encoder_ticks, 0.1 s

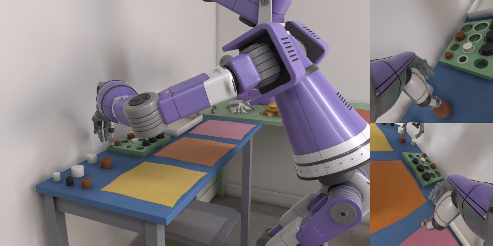R joints 65 76 -45 130 66 -57 20, 433 -222 123, 0 0 -100, 84 54 0, 50, tips 15 15 124, 23 79 125, 6 79 125, -10 40 66. L joints 88 45 -62 87 64 -58 9, 618 189 87, 0 0 -100, -88 47 0, 54, tips 15 -12 124, 24 -81 125, 6 -82 125, -10 -40 66. Torso joints 411. Base. Camera -226 1071 484, 49 -83 -27, -86 -50 -2
2793,2915,1539,3532,2797,1399,2272,50,15,15,124,23,79,125,6,79,125,-10,40,66,3050,2563,1345,3037,2772,1387,2149,54,15,-12,124,24,-81,125,6,-82,125,-10,-40,66,411,0,0,2048

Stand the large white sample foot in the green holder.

2793,2915,1539,3532,2797,1399,2272,50,15,14,124,23,79,125,6,79,125,-10,40,66,3042,2598,1366,3001,2815,1400,2087,55,15,-12,124,24,-82,125,6,-82,125,-10,-40,66,411,0,0,2048
